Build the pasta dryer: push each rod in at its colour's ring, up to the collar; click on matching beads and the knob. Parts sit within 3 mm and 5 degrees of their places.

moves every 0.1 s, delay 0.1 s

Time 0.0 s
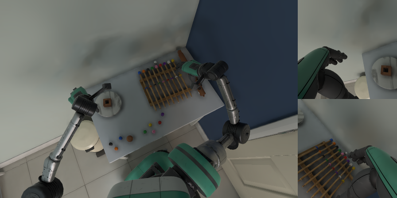C569 R546694351500600499432501573096t515488623i521606624m504606625r487607622l472604602e601702287 L434683319500600500568500426096t515512623i521394624m504394625r487393622l472396602e413661228

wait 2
Li501500500r500511501l500502501
Li502500500m501500500r500542494l502524507
Li502500500m502500500r502563467l506554496
Lr503549448l507560468
Lr502522458l505537455
Ll501510466
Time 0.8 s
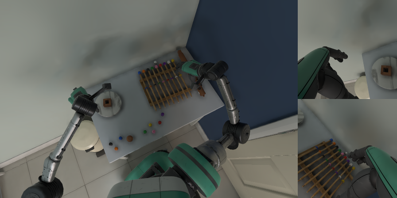C569 R546694351500600499432501573096t515488623i521606624m504606625r487607622l472604602e601702287 L434683319500600500568500426096t515512623i523394624m506394625r489457589l477451596e413661228

Ll500500486
Lr500500498l500499494
Lr500500498l501500498
Ri501500500r500489501l500498501 Lr500500498l501500498
Ri502500500m501500500r500458494l502476507 Lr500500498l500500499
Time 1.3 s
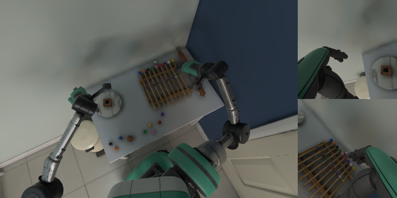C569 R546694351500600499432501574096t515488623i521606624m504606625r487606622l472604602e601702287 L434683319500600500568500426096t515512623i523394624m506394625r490461569l479461561e413661228

Ri502500500m502500500r502437467l506446496
Rm502500500r503451448l507440468
Rl505463455 Lr500499499
Rl501490466
Rl500500486 Lr500499499
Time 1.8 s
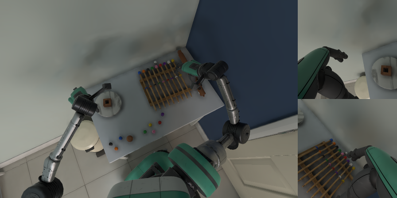C569 R546694351500600499432501574096t515488623i523606624m506606625r490540572l479538570e601702287 L434683319500600500568500426096t515512623i523394624m506394625r490460567l478461560e413661228

Ri500498501r500500495l500501494
R493511504496504503500t500506501i500491501m500494500 L493486499504503496500
R482529510491510509500t500511501i500486501m500488500 L483466497510507490500
R474541512488514511500t500512501i501488500m500488500 L481465496511507490500
R469544509489513510500t500511500i501497500m500488500 L489482497
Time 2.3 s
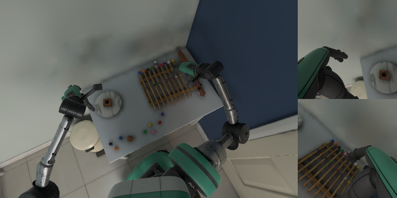C569 R541702354492599491439502579084t515496624i523593626m506597625r490540566l479539560e601703286 L430674319509599508563501422096t515512623i523394624m506394625r490460567l478461560e409661225

R466543507490512509500t500505500i500497500m500495500 L498496500
R465542506491510508500t500501500i500499500m500499500
R462539503493509505500t500510501i499493500m500496500r500501498l500500499e497498506
R458537500494508503500t500502500i500499500m500498500r500501500e497494510
R455534497495507502500t500508500i500497500m500496500r500500499e495492515
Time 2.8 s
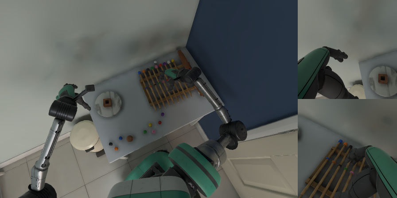C569 R522723356477595477455510589065t515507625i523587626m506588625r490540565l478539559e599705287 L429672319511599511562502421096t515512623i523394624m506394625r490460567l478461560e407661223

R453531496497506502500t500497500i500502500m500501500r500500501l501500500e492489520
R451528495498505500500t500497500i500501500m500501500e488484526
R450525493499505499500e482484530
R451521492500506497500e472504525
R451518490501506496500e460526518
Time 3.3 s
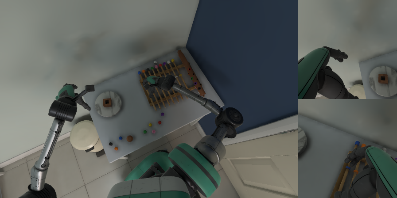C569 R499738355475593475463515592067t515506625i523588626m506588625r490540566l479539559e593698299 L429672319511599511562502421096t515512623i523394624m506394625r490460567l478461560e407661223

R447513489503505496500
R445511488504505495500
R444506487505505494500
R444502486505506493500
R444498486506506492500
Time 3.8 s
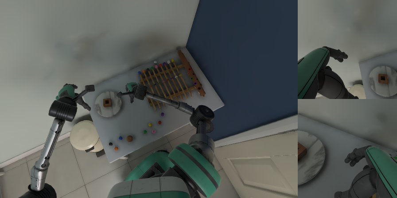C569 R469745349483597482475513596068t515505625i523588626m506588625r490540566l479539559e567713307 L429672319511599511562502421096t515512623i523394624m506394625r490460567l478461560e407661223

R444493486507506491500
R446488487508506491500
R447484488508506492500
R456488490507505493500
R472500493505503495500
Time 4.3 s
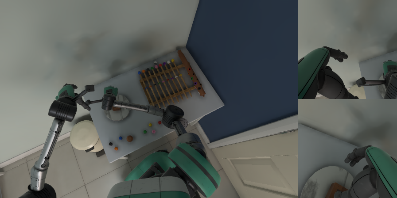C569 R441740343497600496488504599068t515505625i523588626m506588625r490540566l479539559e531715308 L429672319511599511562501421096t515512623i523394624m506394625r490460567l478461560e407661223

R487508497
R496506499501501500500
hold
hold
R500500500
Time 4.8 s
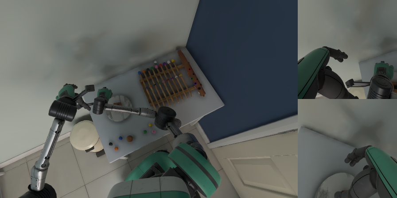C569 R436742342500600499491501600068t515505625i523588626m506588625r490540566l479539559e521713306 L429672319511599511562501421096t515512623i523394624m506394625r490460567l478461560e407661223

R509499497500497502500
R525497491500491507500e541509508
R537493486500492506500
R540488485500500498500
R531493488500505494500
